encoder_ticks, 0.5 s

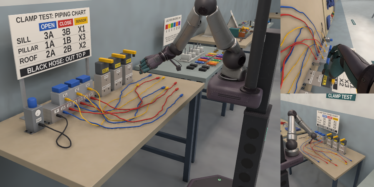R joints -56 39 -60 127 -55 -69 -10, 517 162 194, 76 8 -64, -1 99 11, 12, tips 17 28 107, 18 66 108, 6 43 74, -10 41 66, -21 39 59. Torso joints 743. Base. Camera -215 1498 671, 45 -81 -37, -87 -49 2
1407,2493,1371,3493,1418,1261,1930,12,17,28,107,18,66,108,6,43,74,-10,41,66,-21,39,59,743,0,0,2048

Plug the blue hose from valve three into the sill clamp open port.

1407,2493,1370,3493,1418,1262,1930,13,17,28,107,17,66,108,6,44,73,-10,41,65,-22,39,59,743,0,-18,2048
